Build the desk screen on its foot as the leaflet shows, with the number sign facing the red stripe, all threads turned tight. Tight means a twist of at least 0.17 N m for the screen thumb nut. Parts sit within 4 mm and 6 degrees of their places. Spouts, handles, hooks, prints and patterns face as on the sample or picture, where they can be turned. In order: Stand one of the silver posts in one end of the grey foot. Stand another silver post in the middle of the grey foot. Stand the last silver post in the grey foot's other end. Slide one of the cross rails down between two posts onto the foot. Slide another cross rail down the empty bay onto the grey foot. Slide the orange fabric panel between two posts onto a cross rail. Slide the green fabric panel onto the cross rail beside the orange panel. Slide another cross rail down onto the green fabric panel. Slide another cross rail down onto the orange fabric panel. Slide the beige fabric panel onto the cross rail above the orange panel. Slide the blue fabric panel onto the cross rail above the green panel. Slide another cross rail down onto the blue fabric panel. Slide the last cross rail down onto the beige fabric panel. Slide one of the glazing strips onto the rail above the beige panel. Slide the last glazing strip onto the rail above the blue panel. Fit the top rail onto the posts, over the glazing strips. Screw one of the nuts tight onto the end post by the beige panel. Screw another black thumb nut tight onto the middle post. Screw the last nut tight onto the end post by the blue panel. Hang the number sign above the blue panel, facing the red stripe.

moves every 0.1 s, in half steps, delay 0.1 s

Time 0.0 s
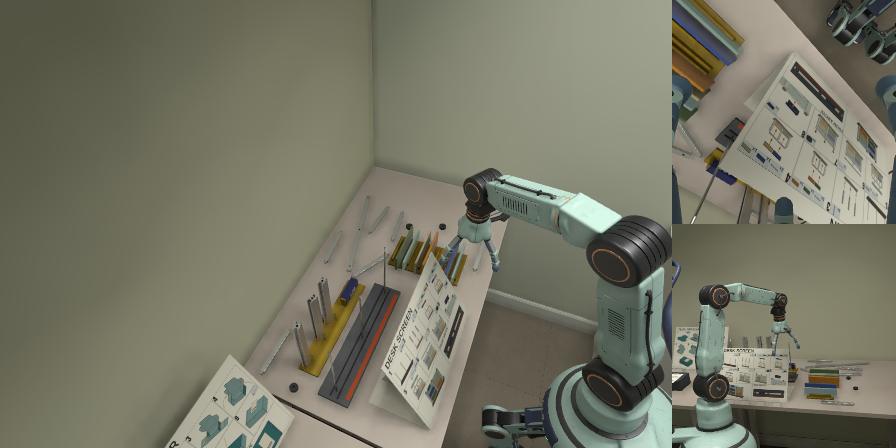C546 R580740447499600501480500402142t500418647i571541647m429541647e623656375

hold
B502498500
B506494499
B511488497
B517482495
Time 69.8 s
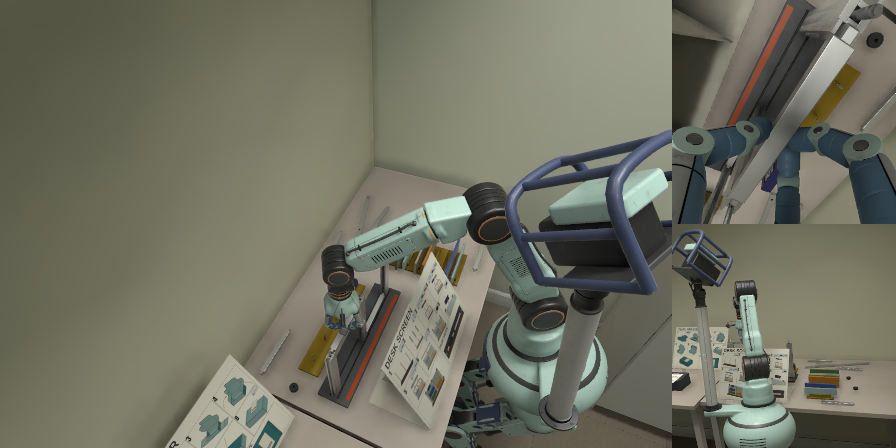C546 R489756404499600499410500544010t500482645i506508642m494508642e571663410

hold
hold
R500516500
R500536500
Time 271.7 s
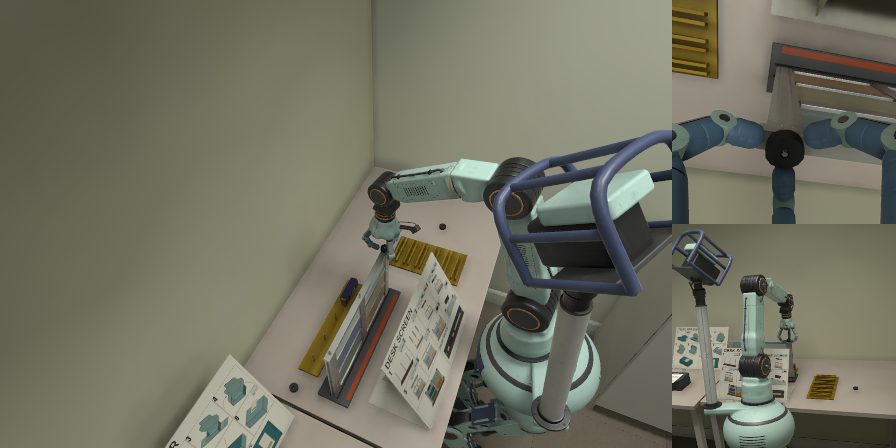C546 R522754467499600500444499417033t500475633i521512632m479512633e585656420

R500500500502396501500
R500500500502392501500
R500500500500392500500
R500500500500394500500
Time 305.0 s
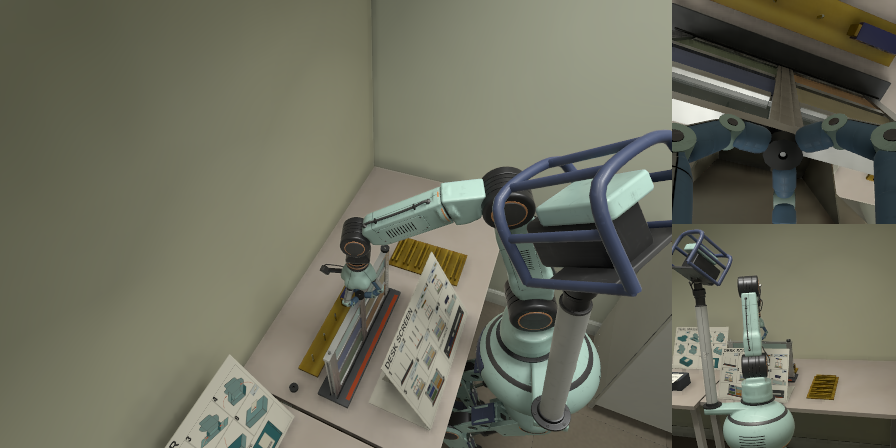C546 R501754424499600499576501565022t500481631i516509631m484510631e580657414

R500498500500602500500
R501498498500564500500
R501500498500522500500
hold
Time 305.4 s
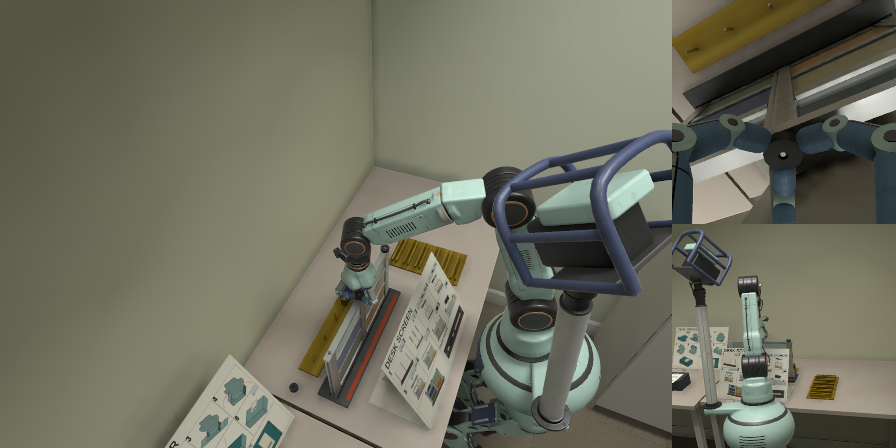C546 R501754424499600499599501513022t500481631i516509631m483510632e580657414

hold
Rt500502499i496499498m503498498
R500498500500496500500t500501500i499500500m501500500
R500498500500482500500t500498500i502501500m498501500
R501500498502462501500t500496500i504502500m497502500
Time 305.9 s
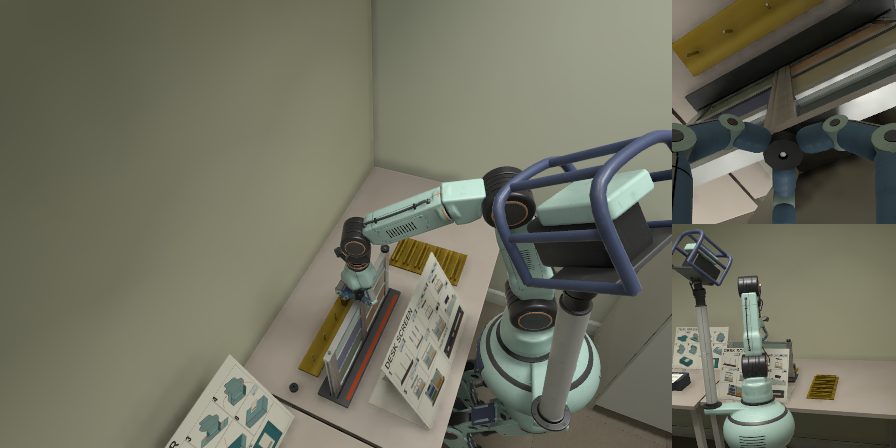C546 R501754424499600499599501512023t500481632i516510632m483510632e580657414

R501500498502430501500m497502500
R500500500500404500500t500497500
R500500500501394498500
R500500500500392500500i501501500m499500500
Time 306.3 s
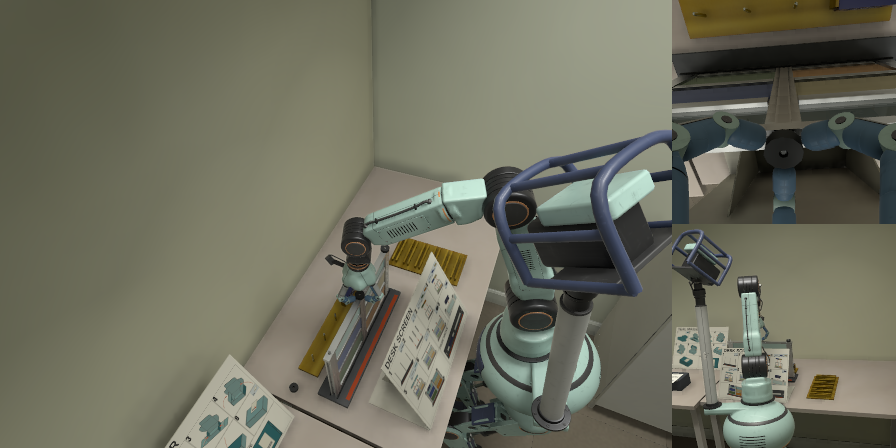C546 R501754424499600500576501565031t500476632i520512632m480512632e580657414

R500500500500390500500t500499501i501501501m499500500
R500500500500392500500i501501501
R500500500500390500500
R500500500500390500500i501500500
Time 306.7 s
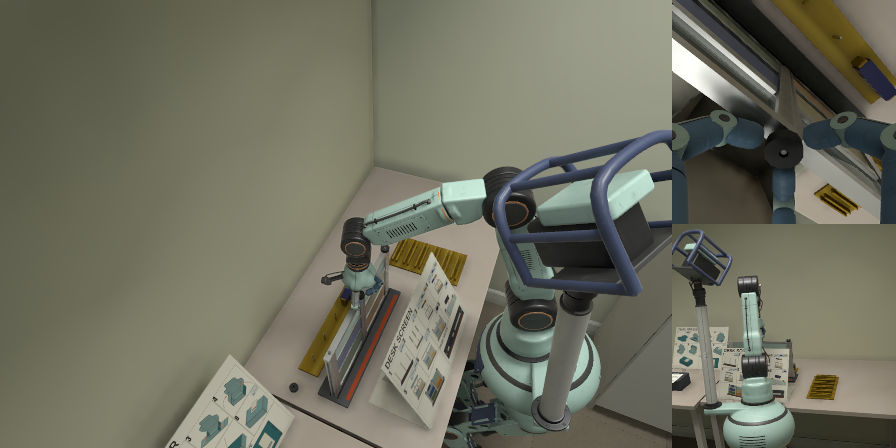C546 R501754424499600500513500599033t500475632i521512632m479512632e580657414

R500500500500392500500
R500500500500392500500
R500500500500392500500
R500500500500388500500
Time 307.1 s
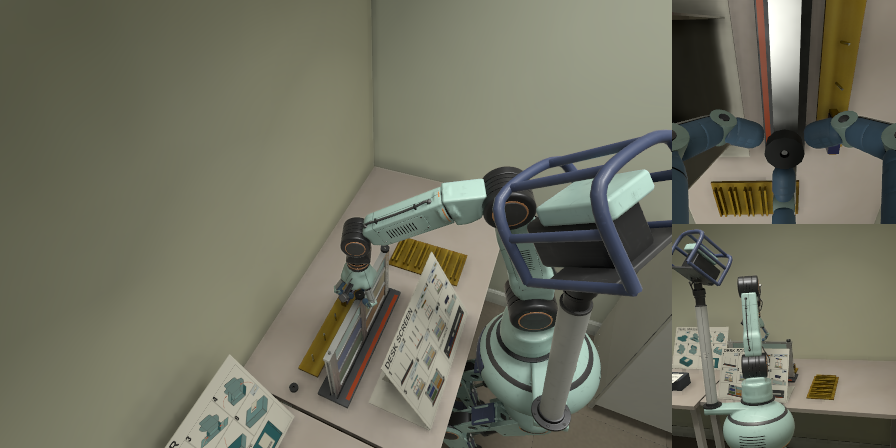C546 R501754424499600500429499570033t500475633i522512632m479512632e580657414

R500500500500390500500
R499500502500392500500
R499500502500390500500
R500500500500390500500
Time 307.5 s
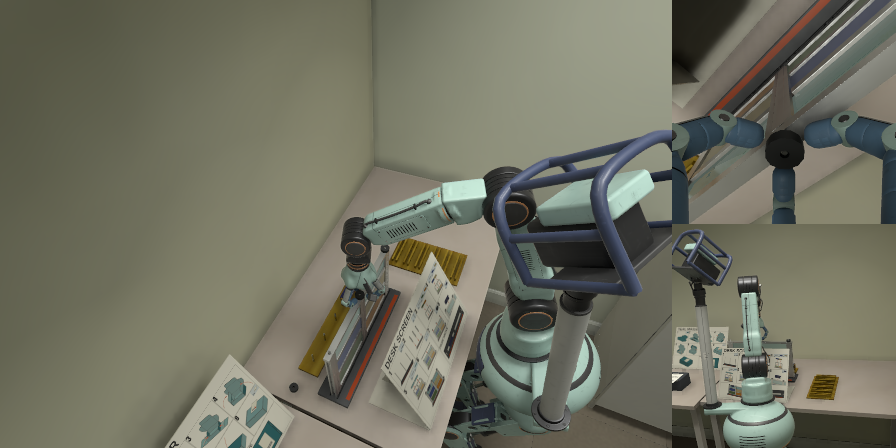C546 R501754424499600500400499495034t500475633i522512632m479512632e580657414

R500500500500392500500
R500500500500390500500
R500500500502392501500
R500500500502392501500
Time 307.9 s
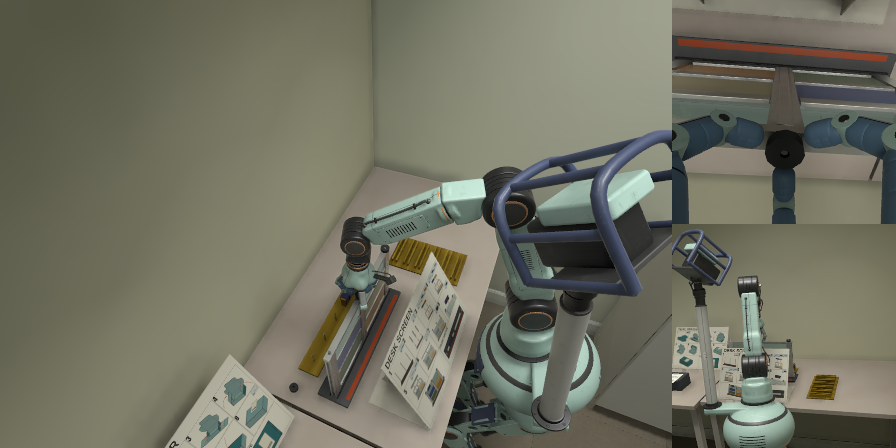C546 R501754424499600499428499430034t500475633i522512632m479512632e580657414

R500500500500388500500
R500500500500390500500
R500500500500390500500
R500500500502390501500
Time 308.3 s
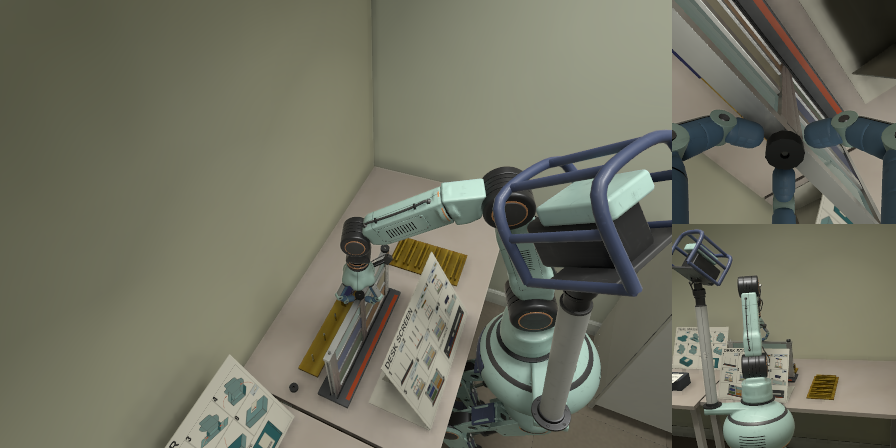C546 R501754424499600499502499400034t500475633i522512632m479512632e580657414

R500500500502390501500
R500500500500400500500
R500500500500436500500
hold
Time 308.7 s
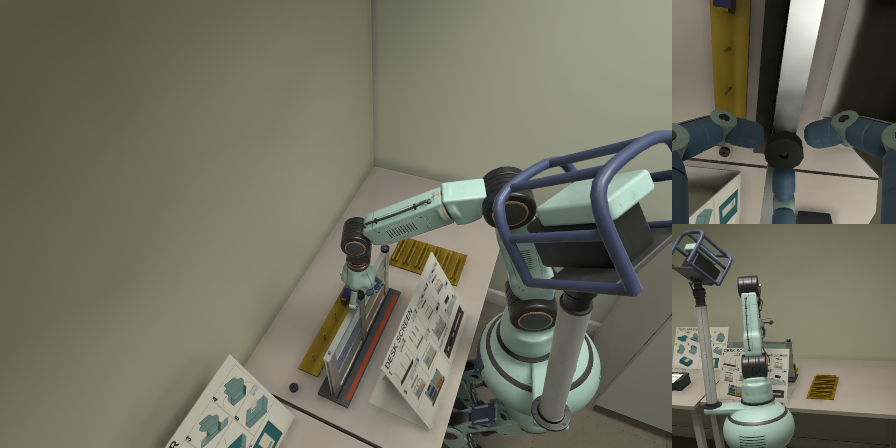C546 R501754424499600499577500436034t500475633i522512632m479512632e580657414

hold
hold
Rt500505500i496498500m504498500
R500500500500506500500
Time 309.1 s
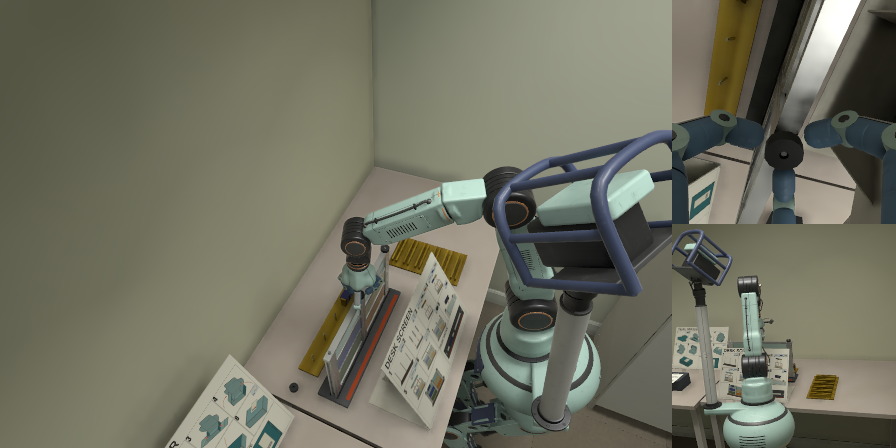C546 R501754424499600500580501440032t500476633i521512632m479512632e580657414

R500500500500520500500t500505500i496498500m504498500
R500500500500538500500t500500499i499499499m501499499
R500500500500568500500t500502498i496498497m504498497
R500500500500596500500m504497497
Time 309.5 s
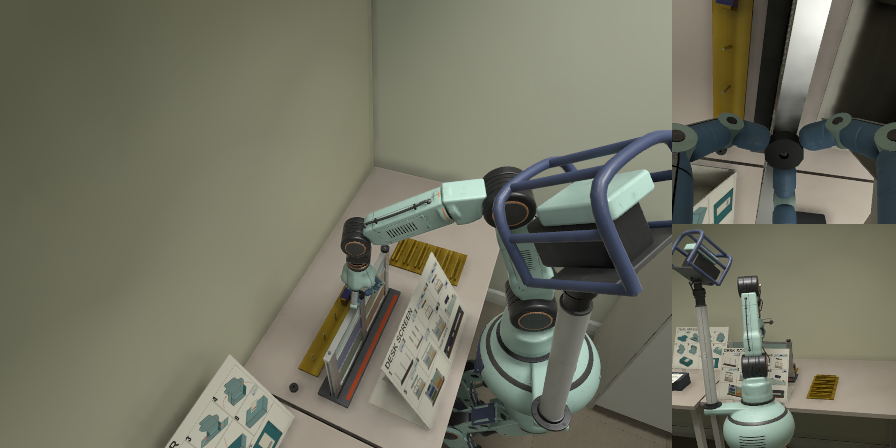C546 R501754424499600500558501418025t500480632i518510632m482511632e580657414

R500500500500606500500i495498498
R500500500498610499500t500502499i495498498m505496498
R500498500498610499500t500503499m505496497
R499498502500612500500t500504498i494497496m506496496
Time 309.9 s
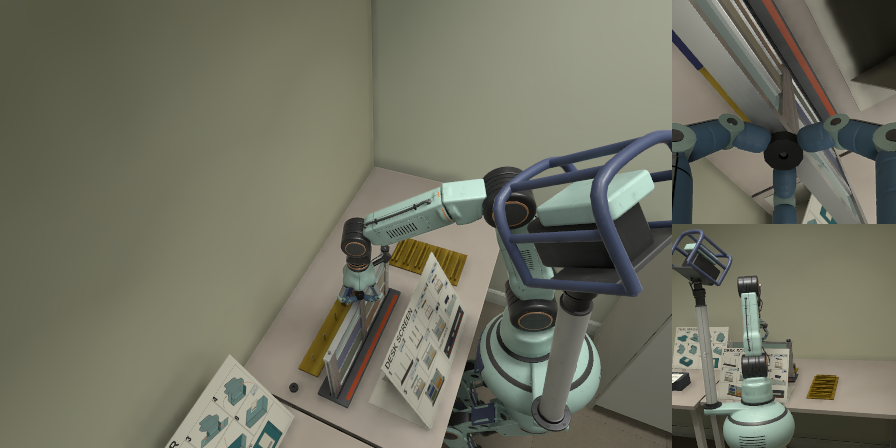C546 R501754424499600500481499402023t500481631i517509632m483510632e580657414

R499500502500610500500
R500500500500610500500m506496496
R500498503500608500500
R500498503500610500500
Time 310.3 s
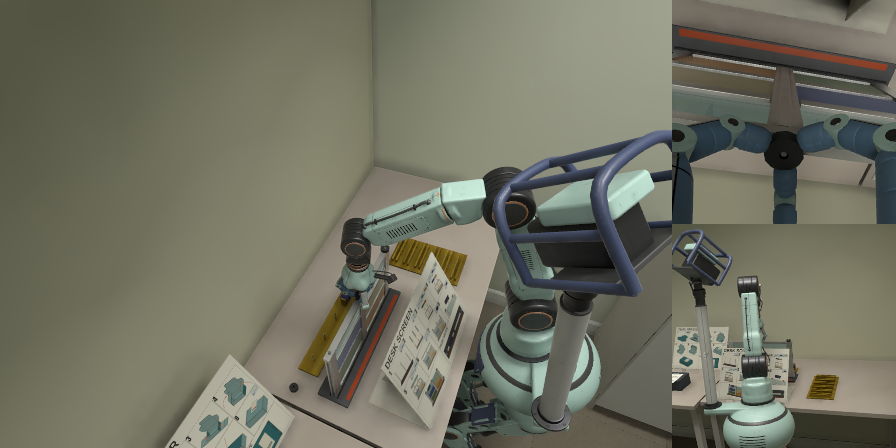C546 R501754424499600500415499448022t500481631i517509631m484511631e580657414

R500498500500610500500
R500498500499610502500i493497496
R500498503499610502500m505495496
R502498501500610500500
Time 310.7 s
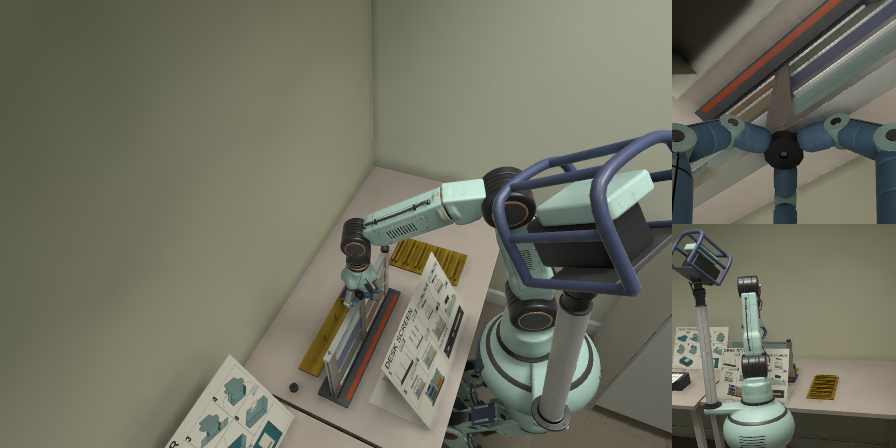C546 R501754424499600500402499517022t500481631i517509631m484510631e580657414

R502498501498610499500
R502498501500610500500
R502498501500610500500
R502498501499608502500
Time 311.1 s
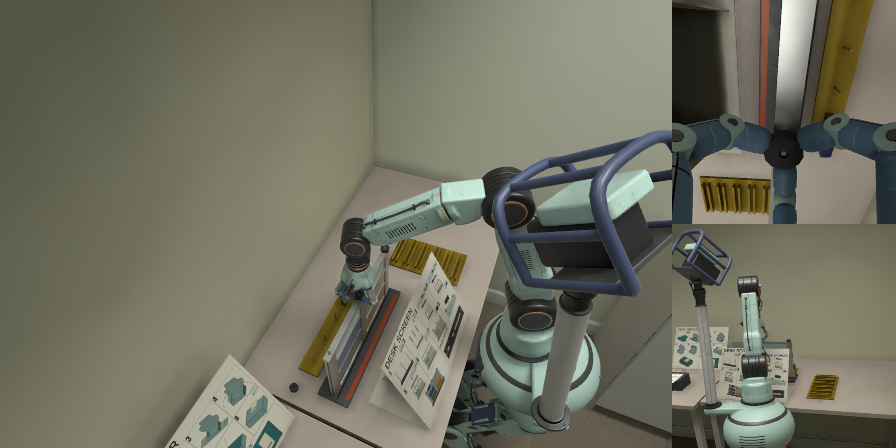C546 R501754424499600500454500589022t500481631i517509631m484510631e580657414

R502498501499610502500
R502498501500610500500
R502498501500608500500
R500498500500610500500
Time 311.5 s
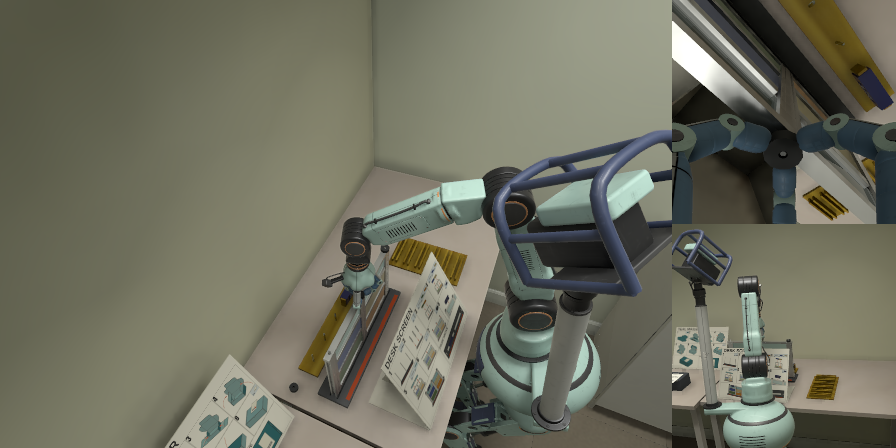C546 R501754424499600500535501594022t500481631i517509631m484510631e580657414

R500498500500608500500
R500498500500610500500
R500498500500610500500
R500498500500602500500
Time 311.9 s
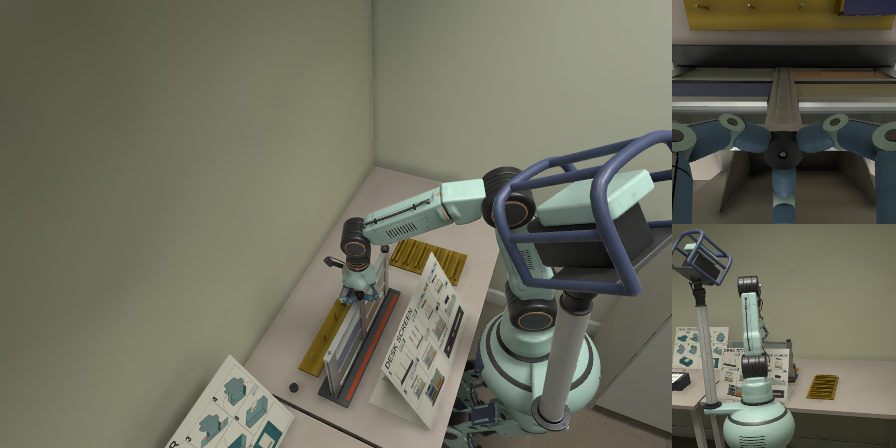C546 R501754424499600500593501538022t500481631i517509631m484510631e580657414

R500498500500564500500
hold
hold
hold
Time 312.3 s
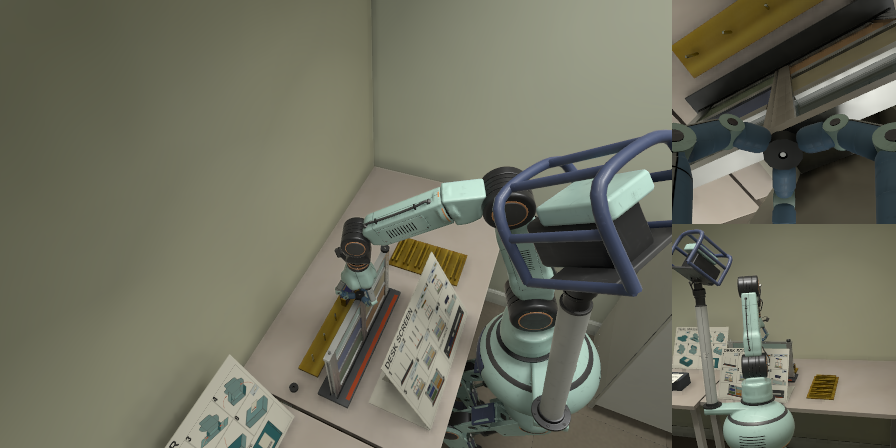C546 R501754424499600500599501511022t500481631i517509631m483510631e580657414

hold
hold
R500496500
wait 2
R500498500t500503498i496497497m505497497
R500500500500498500500t500501499i499499499m502499499
R500500500500482500500t500499500i501501500m499500500
R500500500500462500500t500497500i503502500m497502500
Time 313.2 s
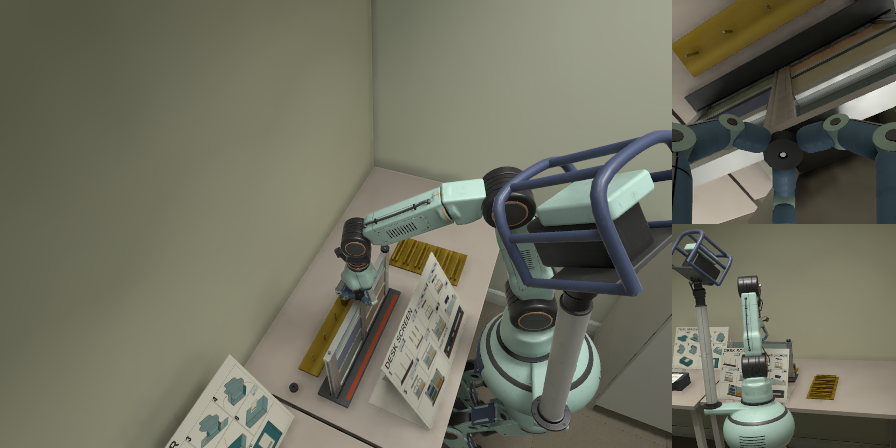C546 R501754424499600500599501516024t500480631i517510631m483510632e580657414

R500500500500432500500t500496500i503502500m497502500
R500500500500404500500
R500500500500392500500t500498500m498501500
R500500500500392500500t500499501i501501501
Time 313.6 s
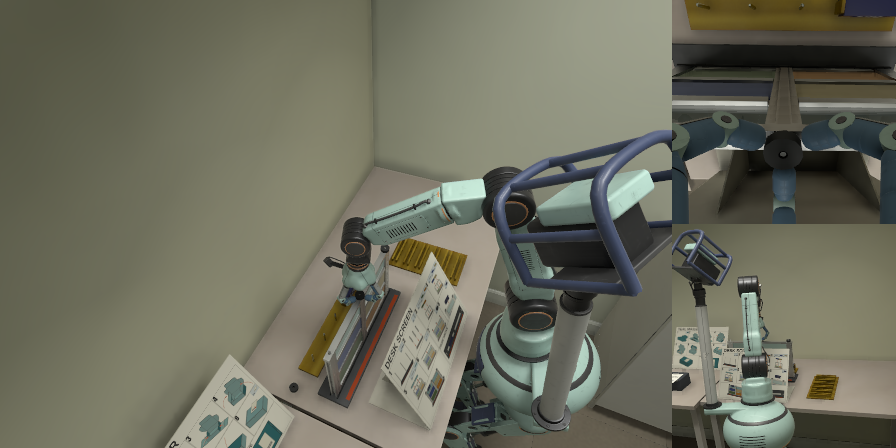C546 R501754424499600500569501572031t500476631i520512631m480512632e580657414

R500500500500392500500t500499501i501501501m499501501
R500500500500390500500
R500500500500390500500
R500500500500390500500m499500500
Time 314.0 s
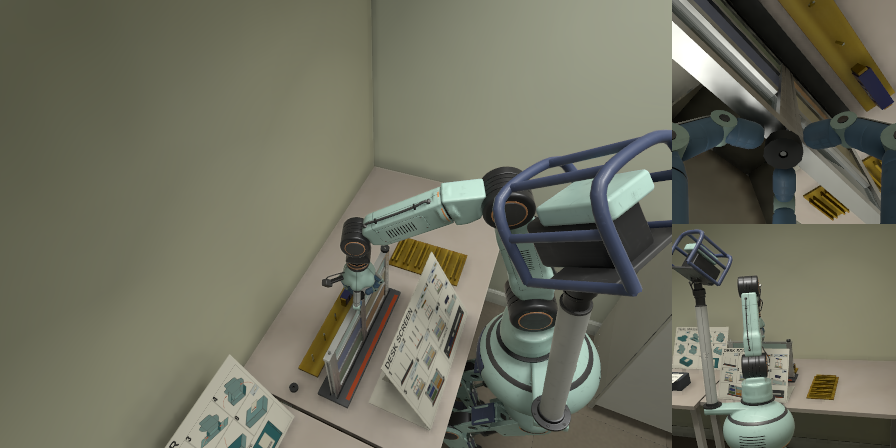C546 R501754424499600500494500600033t500475632i521512632m479513633e580657414

R500500500500392500500i501500500
R500500500500392500500
R500500500500392500500
R500500500500390500500
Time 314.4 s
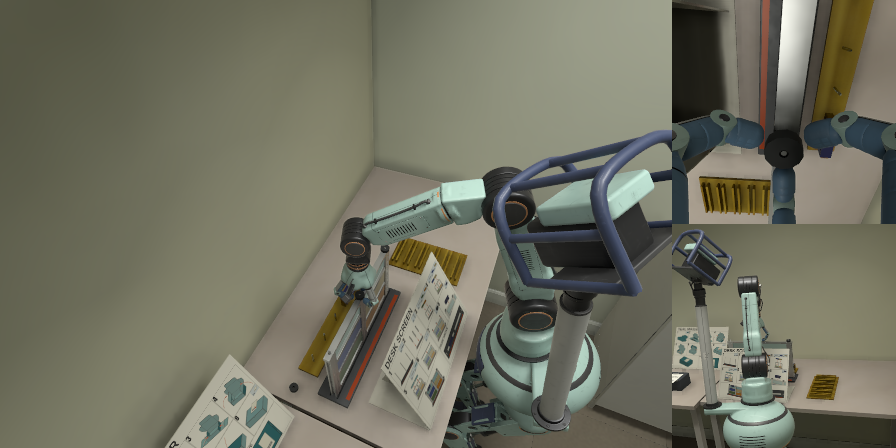C546 R501754424499600500423500564034t500475632i522512632m478513633e580657414

R500500500500390500500
R500500500500392500500
R500500500500392500500
R500500500500392500500
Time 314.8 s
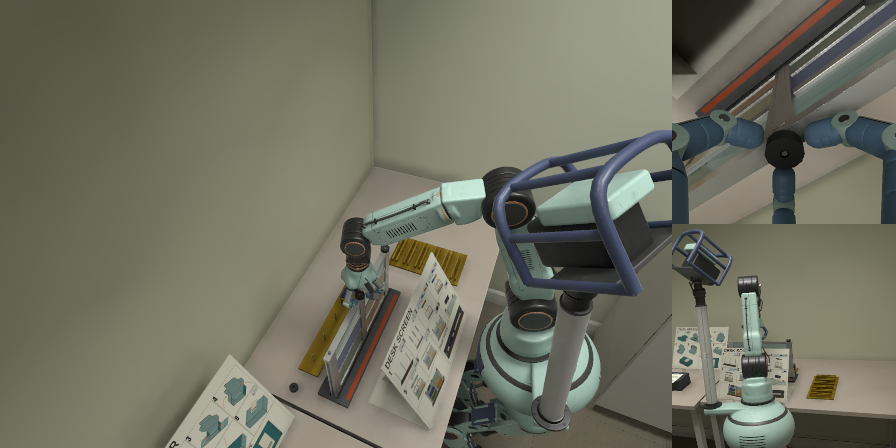C546 R501754424499600500401499487034t500475632i522512632m478513633e580657414

R500500500500392500500
R500500500500390500500
R500500500500392500500
R500500500500390500500
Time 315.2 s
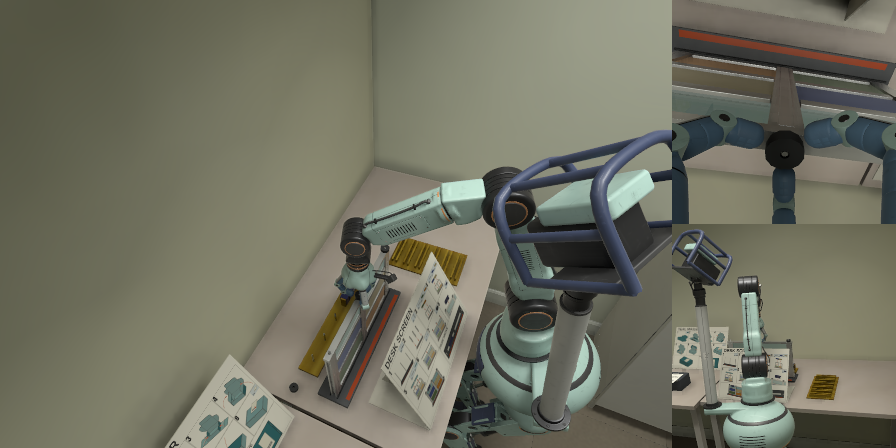C546 R501754424499600500442499418034t500475632i522512632m478513633e580657414

R500500500500390500500
R500500500500390500500
R500500500502390501500
R500500500502388501500
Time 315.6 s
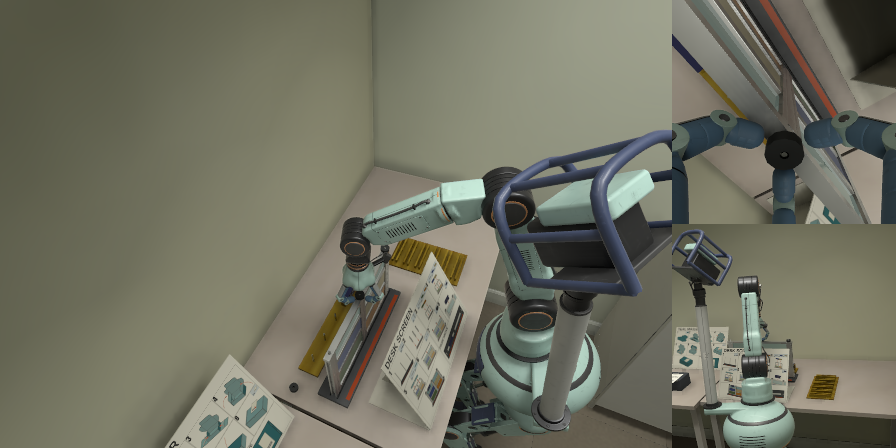C546 R501754424499600500511500401034t500475632i522512632m478513633e580657414

R500500500500392500500
R500500500500398500500
R500500500500436500500
R500500500500476500500
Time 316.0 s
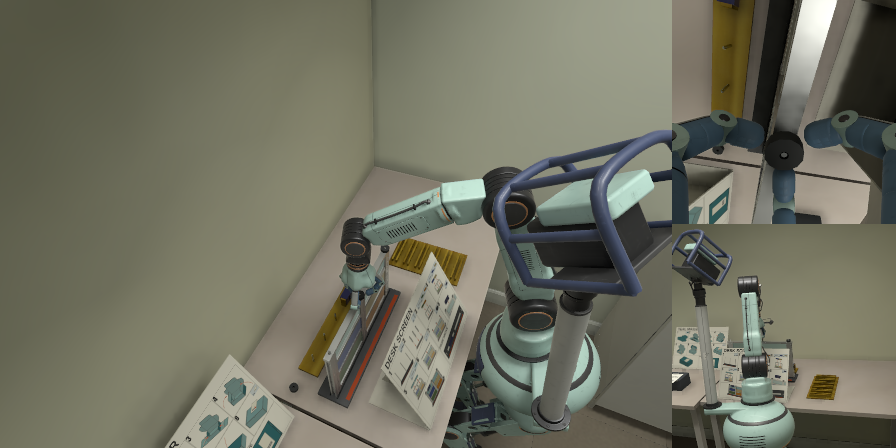C546 R501754424499600500578501437034t500475632i522512632m478513633e580657414

hold
hold
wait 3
R500502500
hold
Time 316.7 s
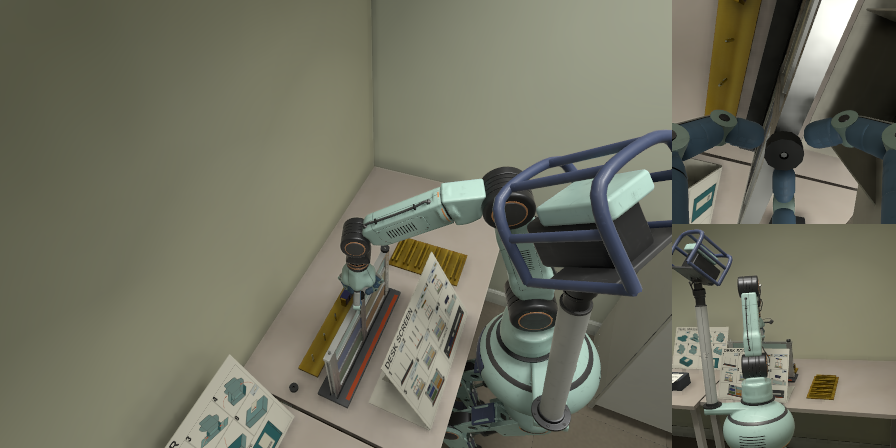C546 R501754424499600500579501439034t500475632i522512632m478513633e580657414

hold
hold
R502500501500502500500t500505500i496498500m504498500
R500500500500506500500
R500500500500520500500i496498500m504498500
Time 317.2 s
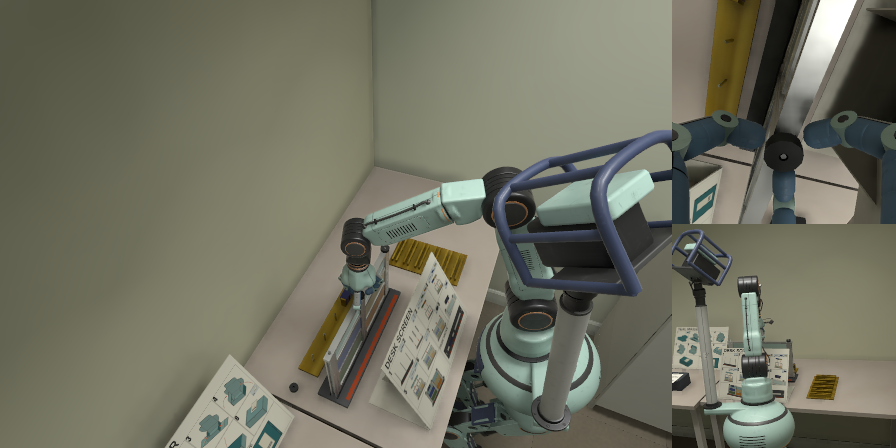C546 R501754424499600500578501437028t500479632i519511632m480511633e580657414

R500500500500538500500t500499499i499500499m501499499
R500500500500568500500t500501499i497498498m504498498
R500500500500596500500i497498498
R500500500500608500500
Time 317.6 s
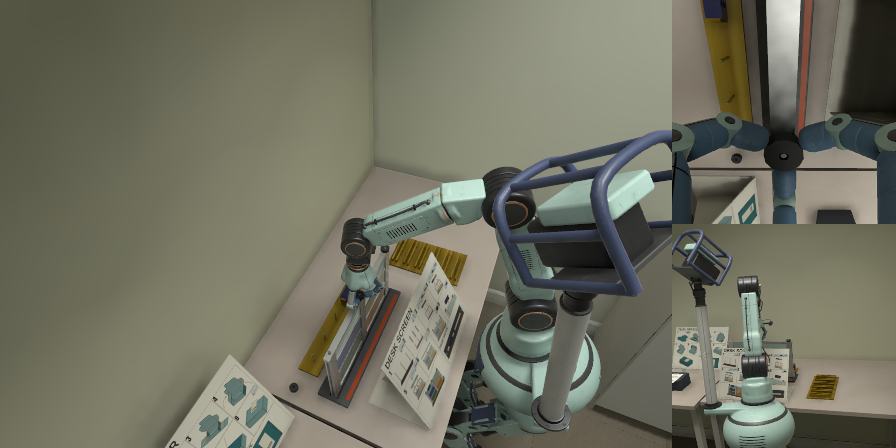C546 R501755424499600500539500408024t500480632i517510631m483511632e580657414

R500500500500610500500t500502499i497499499m503497498
R500500500500608500500t500503498i496499498m504497497
R500500500498608499500i495498498m504496497
R500498500500610500500t500504498i495498497m505496497
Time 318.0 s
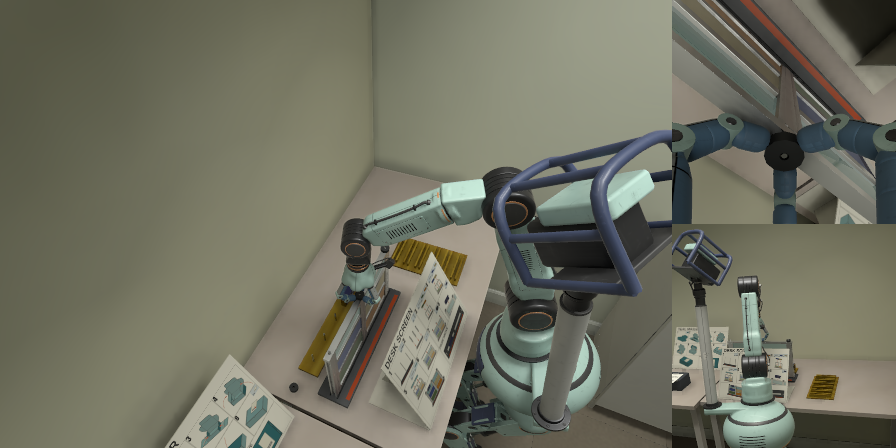C546 R501755424499600500459500409023t500480631i517509631m483511632e580657414

R500498500500608500500i494497497m506496496
R500498500499610502500
R502498501500610500500
R502498501500610500500
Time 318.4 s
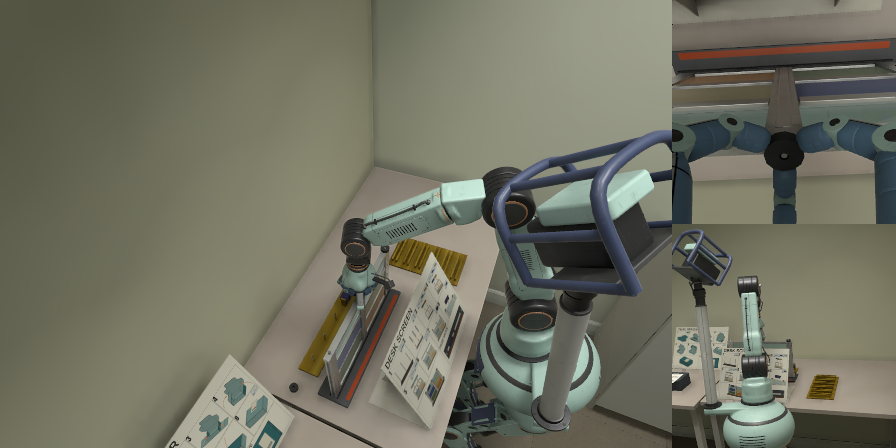C546 R501755424499600500405499467022t500481631i517509631m484510631e580657414

R500500500500610500500
R500498500500610500500
R499498502500608500500
R500498503500608500500
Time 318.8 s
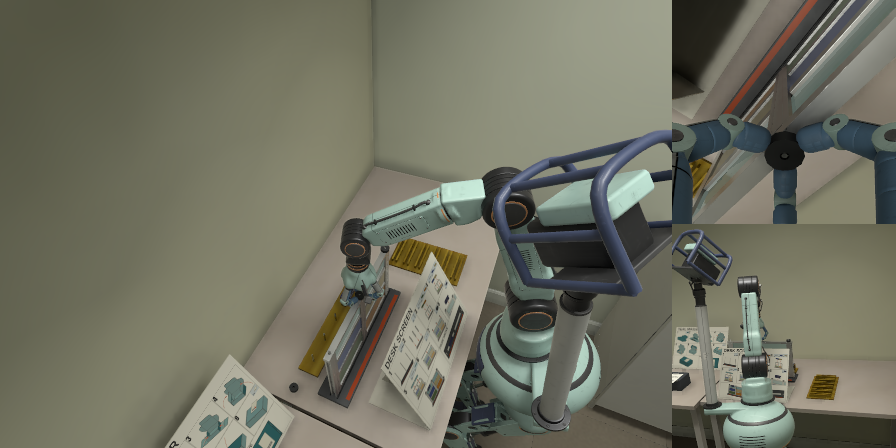C546 R501755424500600500412500547022t500481631i517509631m484510631e580657414

R502498501499608502500m505496497
R502498501499608502500
R502498501500612500500
R502500501500610500500
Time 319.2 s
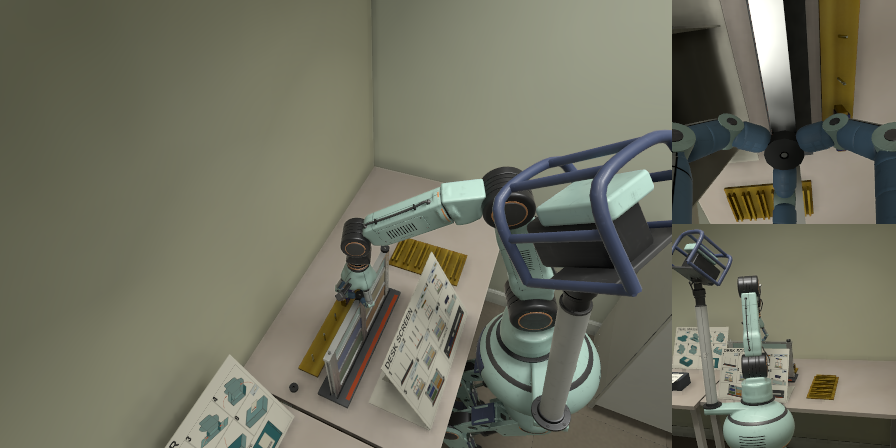C546 R501755424499600500474500597022t500480632i517509631m484510632e580657414

R502498501500610500500
R502498501500608500500
R500500500500610500500
R502498501500610500500
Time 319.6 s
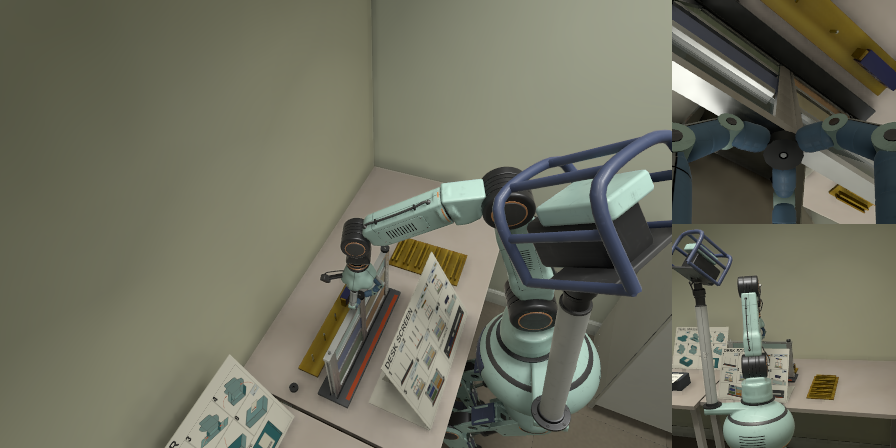C546 R501755424499600500553501585022t500480632i516509631m484510632e580657414

R502498501500610500500
R500498500500608500500
R500498500500602500500
R502498501500564500500
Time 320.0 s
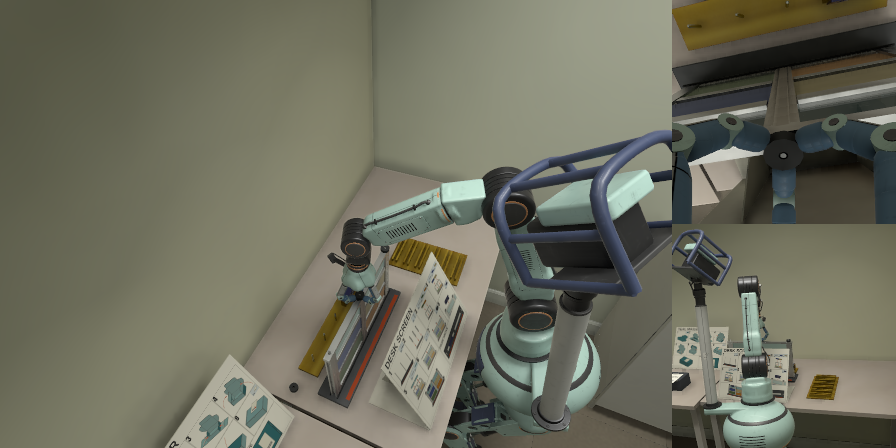C546 R501755424499600500596501529022t500480632i516509631m483510632e580657414

R500498500500522500500
Ri496499497m504497498
Rt500503498i496499498m503498498
Ri497500498m502498498
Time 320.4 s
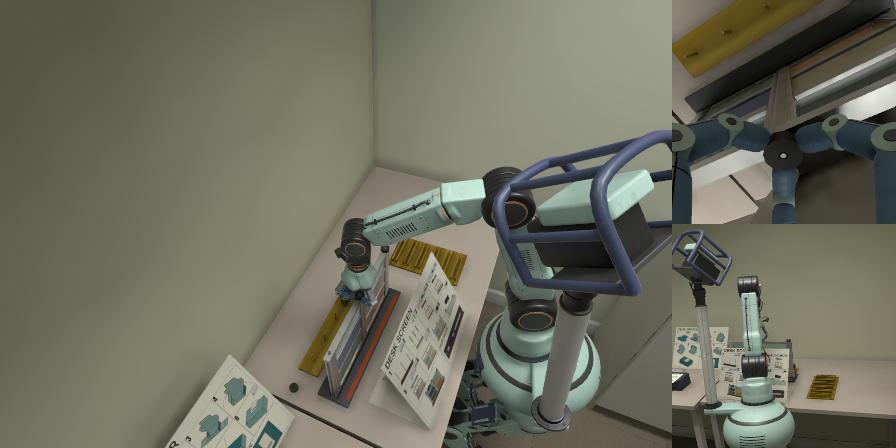C546 R501755424499600500599501511023t500480632i516509631m483510632e580657414

hold
Ri497499498m503498498
R502498501
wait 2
Rt500501499i498499499m502499499
R502498501500496500500t500501500i499500500m501500500
